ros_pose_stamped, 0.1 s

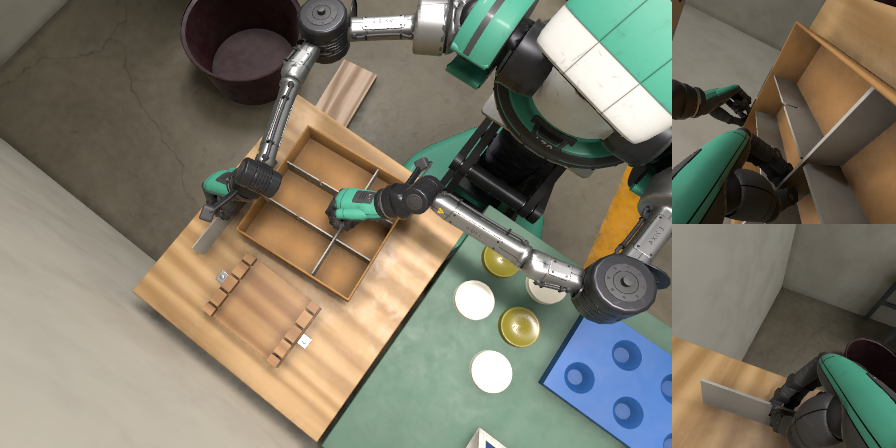R 627 -451 41, 35 13 -93, -7 -98 -16, 0, tips 15 39 124, 24 53 126, 6 54 125, -10 40 63, -21 39 57. L 493 -230 42, 44 2 -90, -17 98 -7, 0, tips 15 -40 125, 24 -53 125, 6 -55 125, -10 -42 57, -22 -41 52. Base. Camera 678 -101 990, -18 -15 -97, -60 80 -1
right_pose: {position: {x: 0.6272, y: -0.4507, z: 0.0414}, orientation: {x: -0.981, y: 0.050, z: -0.172, w: 0.074}}
right_gripper: {position: 0.0000}
right_thumb: {thumb_x: 0.0153, thumb_y: 0.0394, thumb_z: 0.1239}
right_index: {index_x: 0.0239, index_y: 0.0529, index_z: 0.1259}
right_middle: {middle_x: 0.0059, middle_y: 0.0542, middle_z: 0.1253}
right_ring: {ring_x: -0.0099, ring_y: 0.0402, ring_z: 0.0630}
right_little: {little_x: -0.0208, little_y: 0.0391, little_z: 0.0568}
left_pose: {position: {x: 0.4934, y: -0.2297, z: 0.0421}, orientation: {x: -0.093, y: 0.970, z: -0.014, w: 0.226}}
left_gripper: {position: 0.0000}
left_thumb: {thumb_x: 0.0155, thumb_y: -0.0400, thumb_z: 0.1248}
left_index: {index_x: 0.0237, index_y: -0.0528, index_z: 0.1253}
left_middle: {middle_x: 0.0064, middle_y: -0.0549, middle_z: 0.1253}
left_ring: {ring_x: -0.0096, ring_y: -0.0424, ring_z: 0.0574}
left_little: {little_x: -0.0217, little_y: -0.0411, little_z: 0.0520}
base: {forward: 0.0000, left: 0.0000, turn_left: 0.000}

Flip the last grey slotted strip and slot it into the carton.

right_pose: {position: {x: 0.6275, y: -0.4509, z: 0.0618}, orientation: {x: -0.981, y: 0.050, z: -0.172, w: 0.074}}
right_thumb: {thumb_x: 0.0163, thumb_y: 0.0467, thumb_z: 0.1213}
right_index: {index_x: 0.0228, index_y: 0.0482, index_z: 0.1236}
right_middle: {middle_x: 0.0056, middle_y: 0.0501, middle_z: 0.1236}
right_ring: {ring_x: -0.0099, ring_y: 0.0402, ring_z: 0.0606}
right_little: {little_x: -0.0209, little_y: 0.0391, little_z: 0.0552}
left_pose: {position: {x: 0.4935, y: -0.2294, z: 0.0407}, orientation: {x: -0.093, y: 0.970, z: -0.013, w: 0.225}}
left_thumb: {thumb_x: 0.0145, thumb_y: -0.0400, thumb_z: 0.1248}
left_index: {index_x: 0.0237, index_y: -0.0518, index_z: 0.1253}
left_middle: {middle_x: 0.0064, middle_y: -0.0539, middle_z: 0.1253}
left_ring: {ring_x: -0.0098, ring_y: -0.0417, ring_z: 0.0573}
left_little: {little_x: -0.0214, little_y: -0.0411, little_z: 0.0519}
base: {forward: 0.0000, left: -0.0001, turn_left: 0.000}
